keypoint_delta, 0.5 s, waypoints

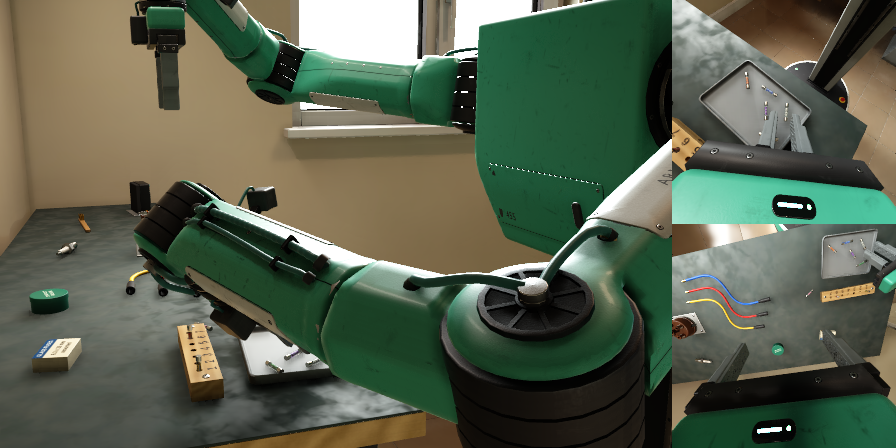R -237 9 944, 0 100 0, 30 0 -95, 110. L -46 275 711, 46 72 52, 73 2 -69, 19. Camera 1117, 0 20 98, 100 1 0

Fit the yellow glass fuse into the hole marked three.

R500500500500500500500500500 L462445508427559421436556429
